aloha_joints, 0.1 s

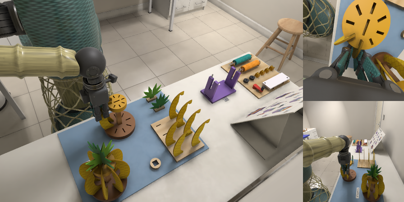R joints 116 22 74 117 108 75 -11, 564 76 140, 1 -1 -100, 98 18 1, 13. Torso joints 532. Camera 1047 52 760, -59 27 -76, 36 93 5
[2.018, 0.391, 1.296, 2.049, 1.892, 1.316, -0.190, 0.12, 0.532]

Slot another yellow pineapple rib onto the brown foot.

[2.018, 0.394, 1.304, 2.048, 1.896, 1.324, -0.191, 0.12, 0.533]
